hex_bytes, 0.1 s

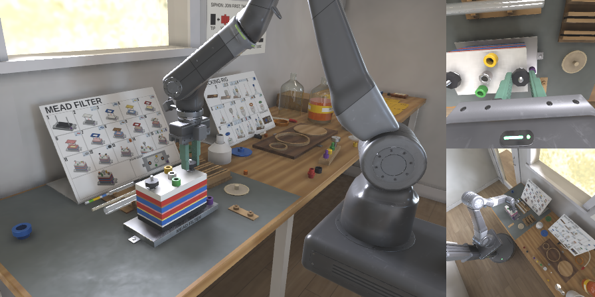R -79 378 867, 0 100 0, 61 0 79, 31. Base. Camera 522, 1 36 93, 100 -3 0

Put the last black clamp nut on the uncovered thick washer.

8037FF8087FE800AB9D71800800800
